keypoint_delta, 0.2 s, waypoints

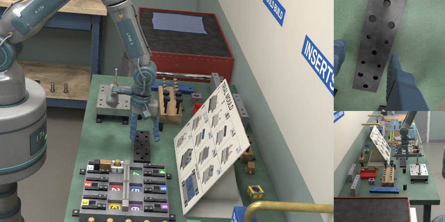R -15 924 1473, -7 100 0, -100 -7 -6, 69. Base. Camera 967, 5 48 88, 99 -11 0

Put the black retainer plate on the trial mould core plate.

R498519499500499500500499501 B500500500
